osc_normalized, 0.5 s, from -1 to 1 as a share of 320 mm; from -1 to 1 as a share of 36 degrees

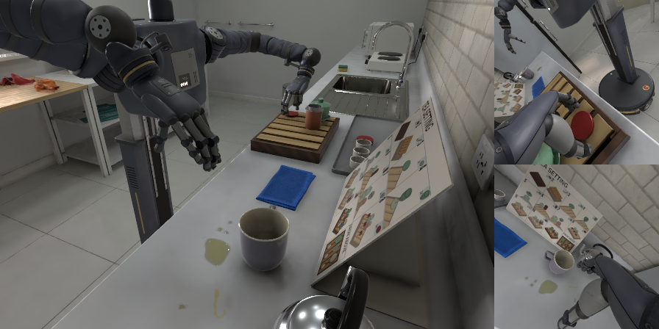R 388 -411 1125, 0 0 -100, 100 0 0, 96, tips 15 -12 123, 21 106 124, 4 106 125, -13 107 122, -28 104 102. L 369 357 967, 2 -3 -100, 27 96 -2, 73, tips 15 -2 125, 24 -89 126, 7 -90 126, -10 -42 63, -22 -39 56. Base. Camera 681 -808 1364, -35 80 -48, 92 40 0

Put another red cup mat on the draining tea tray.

[0.000, 0.000, 0.000, 0.000, 0.000, 0.000, -1.00, 0.000, 0.000, 0.000, 0.000, 0.000, 0.000, 0.000, 0.000, 0.000, 0.000, 0.000, 0.000, 0.000, 0.000, 0.000, 0.177, -0.044, 0.266, 0.001, 0.011, 0.211, -0.47, 0.000, 0.000, 0.000, 0.000, 0.000, 0.000, 0.000, 0.000, 0.000, 0.000, 0.001, 0.008, 0.002, 0.000, 0.008, 0.000, 0.000, 0.000]
